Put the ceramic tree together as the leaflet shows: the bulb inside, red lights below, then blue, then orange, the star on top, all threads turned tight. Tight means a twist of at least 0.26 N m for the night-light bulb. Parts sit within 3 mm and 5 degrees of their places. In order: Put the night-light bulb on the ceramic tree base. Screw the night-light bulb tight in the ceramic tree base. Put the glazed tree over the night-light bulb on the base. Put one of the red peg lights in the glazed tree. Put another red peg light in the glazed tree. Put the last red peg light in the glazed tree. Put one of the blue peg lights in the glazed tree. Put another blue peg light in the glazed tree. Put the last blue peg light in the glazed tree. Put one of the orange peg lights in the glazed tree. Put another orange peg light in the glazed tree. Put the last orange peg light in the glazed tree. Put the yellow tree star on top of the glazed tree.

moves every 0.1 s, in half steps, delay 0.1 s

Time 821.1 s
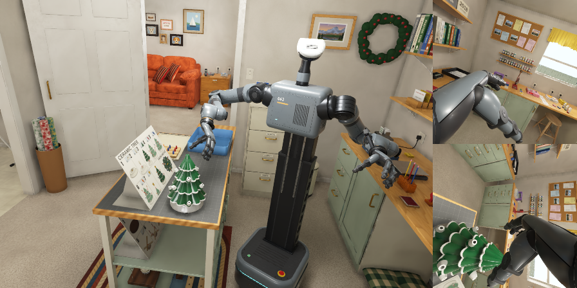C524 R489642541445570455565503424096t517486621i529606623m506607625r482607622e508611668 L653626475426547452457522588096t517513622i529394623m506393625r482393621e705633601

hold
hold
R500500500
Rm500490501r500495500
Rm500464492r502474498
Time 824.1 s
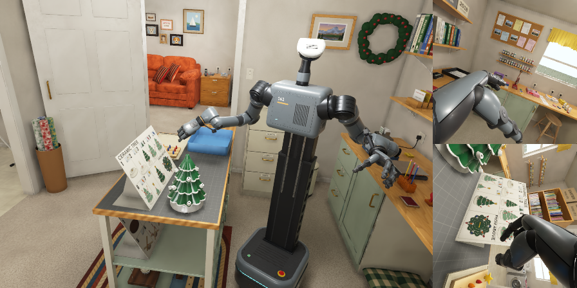C524 R458661622444576534437487424018t517522624i526569625m506544575r487540567e567643680 L653626475426547452457522588096t517513622i529394623m506393625r482393621e705633601

R454558609501558508500
R453560607503558510500
R455562601503554510500
R460564590503548510500
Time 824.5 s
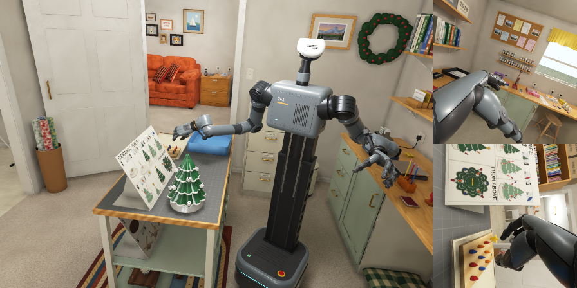C524 R448673647460573555411483457019t517522624i526571625m506544575r487540567e569652667 L653626475426547452457522588096t517513622i529394623m506393625r482393621e705633601

R472564563503534507500e476518465
R486560530502518504500e483506490
R493540510e490500500
hold
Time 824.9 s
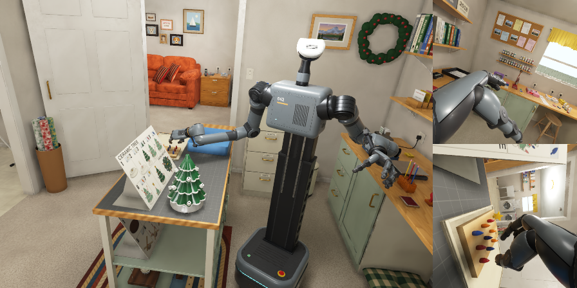C524 R442686661472571565404479481019t517522624i526571625m506544575r487540567e565656660 L653626475426547452457522588096t517513622i529394623m506393625r482393621e705633601

R501502498500500500500
hold
hold
hold
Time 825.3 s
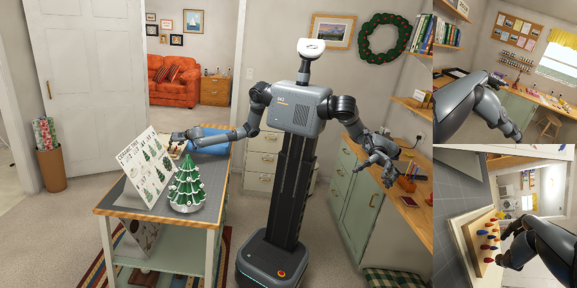C524 R442688661472571565404479482019t517522624i526571625m506544575r487540567e565656660 L653626475426547452457522588096t517513622i529394623m506393625r482393621e705633601

hold
R497502500
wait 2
R500500500
hold
R500506500t500505500i500495500
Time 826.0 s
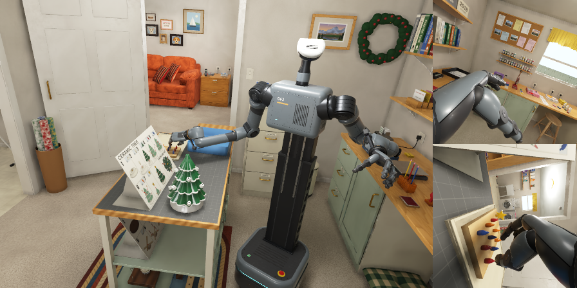C524 R442689661472571565404479482019t517522624i526571625m506544575r487540567e564656660 L653626475426547452457522588096t517513622i529394623m506393625r482393621e705633601

R501520498t500506500i500494500
R501532498i500494500
R500538500t500504500i500494500
R500534500t500504500i500494500
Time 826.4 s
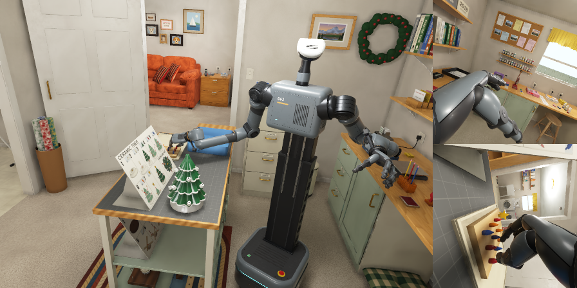C524 R442692661472571565404479482011t517527624i525565625m506544575r487540567e564656659 L653626475426547452457522588096t517513622i529394623m506393625r482393621e705633601

R500524500t500504500i500494500
R500514500t500504500i500494500
Rt500505500i500494500
Rt500505500i500493500
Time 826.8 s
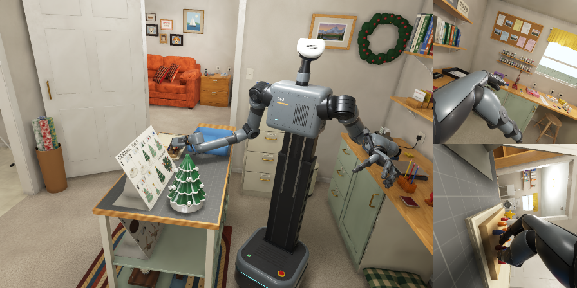C524 R442698661472571565404479482003t517531624i524558625m506544575r487540567e564657658 L653626475426547452457522588096t517513622i529394623m506393625r482393621e705633601

Rt500503499i499495498
R502502501t501506498i499492496m500500497r500500497
hold
Rt501509498i499491497m500500497r500500497
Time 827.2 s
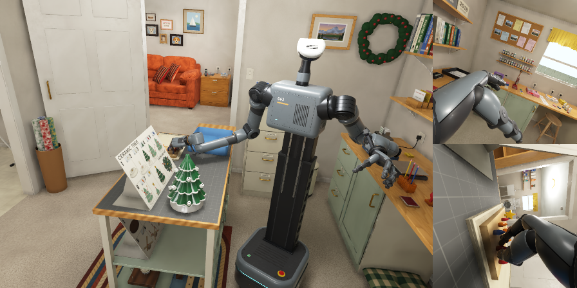C524 R442698661472571565404479481001t516532624i524556625m506544574r487540566e564657657 L653626475426547452457522588096t517513622i529394623m506393625r482393621e705633601

R500500500m500500497r500500497
Rm500500497r500500497
hold
Rt502508498m500500497r500500497
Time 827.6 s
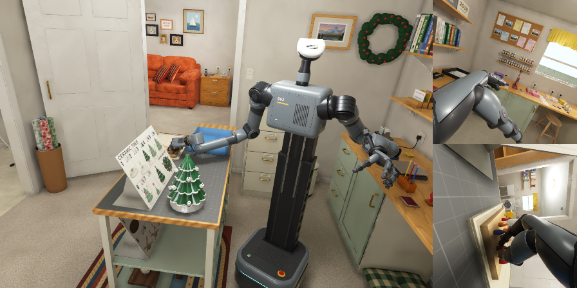C524 R442698661472571565404479482000t516533624i524556626m506544569r487541561e564657657 L653626475426547452457522588096t517513622i529394623m506393625r482393621e705633601

R500494500
R500474500
R500448497m500501498r500501499
R499422484503496500500
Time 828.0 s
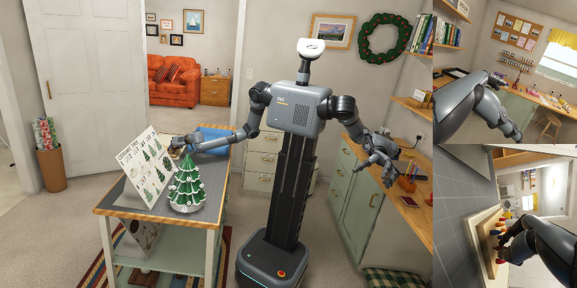C524 R442695661472571565404479482000t516533624i524556626m506544567r487541559e564657658 L653626475426547452457522588096t517513622i529394623m506393625r482393621e705633601

R498402469506492499500e490492520
R497390453507488497500e480490520
R498386444510484497500
R496386440511484495500
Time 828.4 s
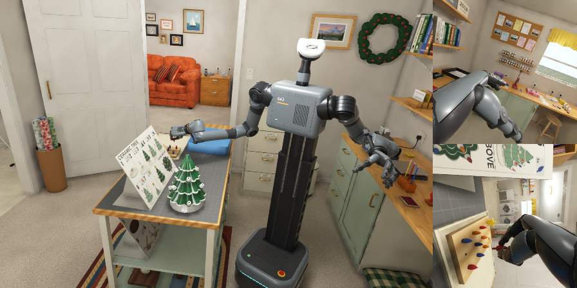C524 R442673654468568565405481474000t516533624i524556626m506545565r487541558e563655662 L653626475426547452457522588096t517513622i529394623m506393625r482393621e705633601

R495384438511484495500
R495384435510482497500
R496388433510482497500e432486498
R500394428510484497500e424484490
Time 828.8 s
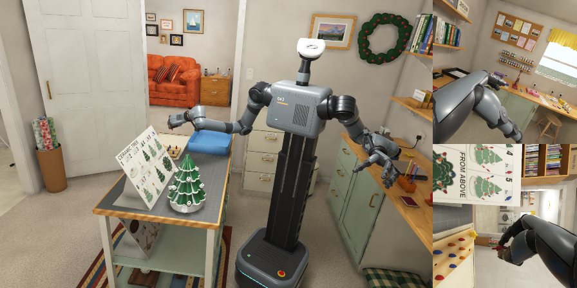C524 R441648640461564566409485460000t516533624i524556626m506545565r487541558e553653662 L653626475426547452457522588096t517513622i529394623m506393625r482393621e705633601

R505404417510484497500
R512424401508484496500
R520444386508486496500t503508498r500501499
R527464377507488497500
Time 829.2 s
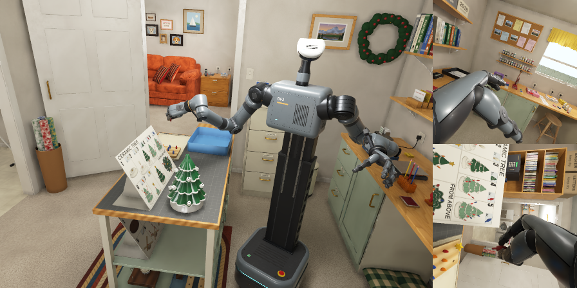C524 R443629621454561565415491449000t516533624i524556626m506545565r487542558e537651658 L653626475426547452457522588096t517513622i529394623m506393625r482393621e705633601

R530484376507488497500
R531492374506488499500
R532494373506490499500
R532496373505490496500
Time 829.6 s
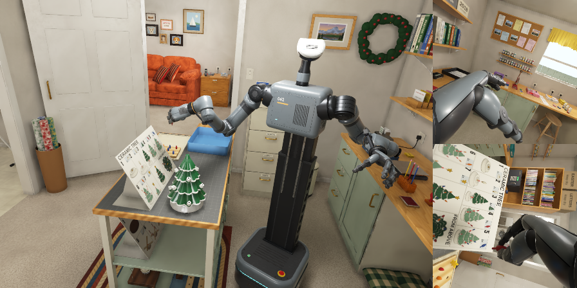C524 R449625594449557564419495441001t516533624i524556626m506545565r487542557e526649644 L653626475426547452457522588096t517513622i529394623m506393625r482393621e705633601

R533496371505488496500
R534496374506488499500
R535496372506490499500
R533496376504490498500
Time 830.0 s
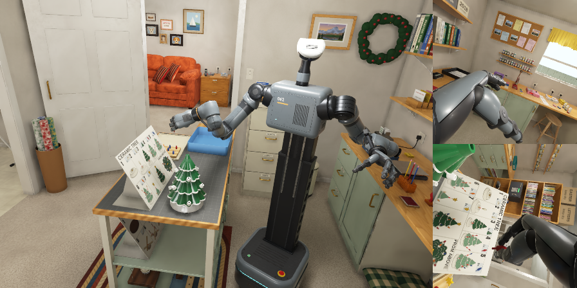C524 R456624567445555563424499435001t516533624i524556626m506545565r487542557e520647625 L653626475426547452457522588096t517513622i529394623m506393625r482393621e705633601

R532496373505488496500e492472411
R532496373505488496500
R534502377505488496500
R537520379507484497500
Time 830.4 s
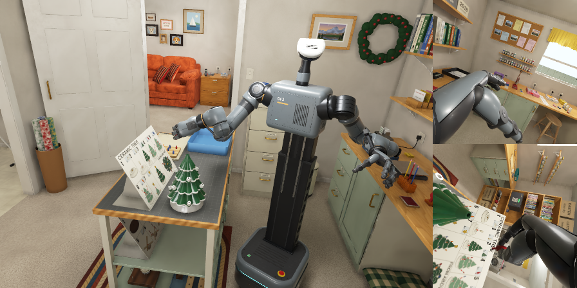C524 R463623540442553561429503430001t516533624i524556626m506545565r487542557e518641605 L653626475426547452457522588096t517513622i529394623m506393625r482393621e705633601

R540542386507482497500
R540568403508480496500
R540590420510478497500
R537606438511478495500
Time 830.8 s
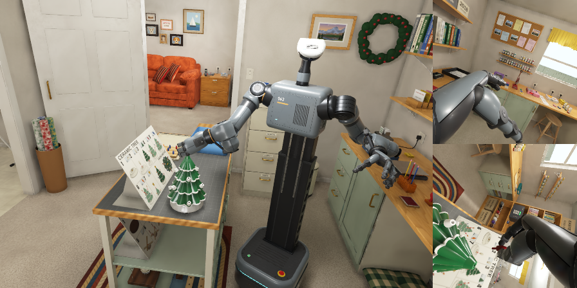C524 R471633516435550557439510422001t516533624i524556626m506545565r487542557e523637590 L653626475426547452457522588096t517513622i529394623m506393625r482393621e705633601

R537616448511478495500
R537620452511478495500
R537620455509478494500e512506497
R532616462509480494500e505502496
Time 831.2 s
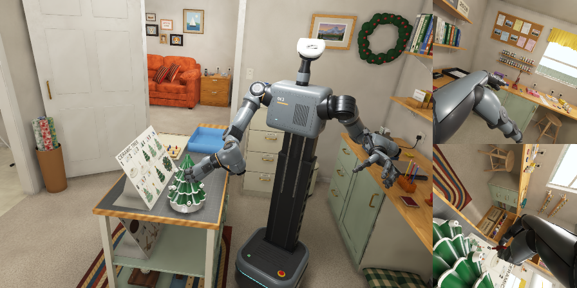C524 R479657504428547551451518415001t516533624i524556626m506545565r487542557e530640588 L653626475426547452457522588096t517513622i529394623m506393625r482393621e705633601

R522604476508484496500e511506498
R512584497e513514509
R502560514500496497500e506516519
R500530514
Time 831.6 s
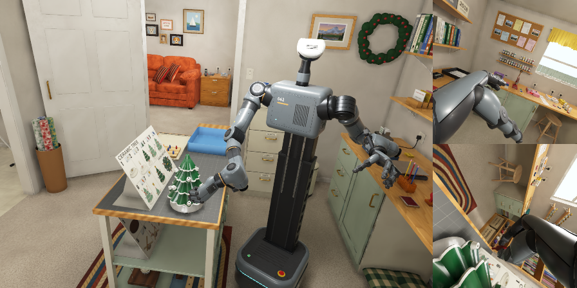C524 R483677500424546547459523412001t516533624i524556626m506545565r487542557e532641587 L653626475426547452457522588096t517513622i529394623m506393625r482393621e705633601

hold
hold
hold
R500502500
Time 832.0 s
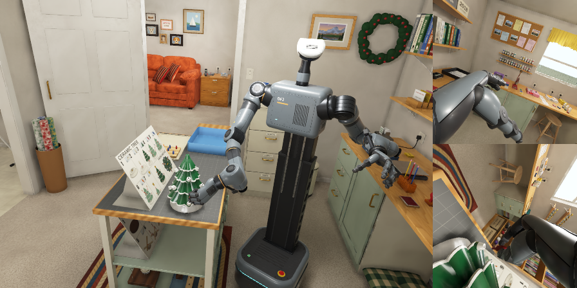C524 R483679501424546546460523411001t516533624i524556626m506545565r487542557e532642589 L653626475426547452457522588096t517513622i529394623m506393625r482393621e705633601

R499506502
R498510503498498499500
R498510503497498500500
R498510503
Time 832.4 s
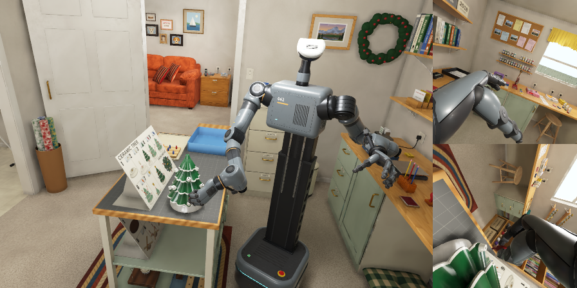C524 R483680502424547545461523411001t516533624i524556626m506545565r487542557e532643589 L653626475426547452457522588096t517513622i529394623m506393625r482393621e705633601

R498512503497500500500
R499512504t503509498
R498510506
R498508506
